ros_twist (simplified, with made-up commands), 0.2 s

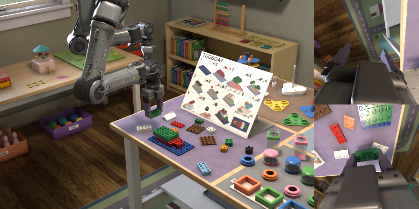R 194 -120 85, 0 1 -100, -83 -55 0, 63. L 233 315 140, 0 0 -100, 0 -100 0, 94. Base. Camera -49 -1820 952, 14 89 -44, 99 -17 -3

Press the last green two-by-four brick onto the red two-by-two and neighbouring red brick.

right_twist: {linear: {x: 0.086, y: -0.227, z: 0.038}, angular: {x: 0.00, y: 0.02, z: -0.02}}
right_gripper: {position: 0.053}
left_twist: {linear: {x: 0.000, y: 0.000, z: 0.000}, angular: {x: 0.00, y: 0.00, z: 0.00}}
left_gripper: {position: 0.094}
cmd_vel: {linear: {x: 0.000, y: 0.000}, angular: {z: 0.00}}
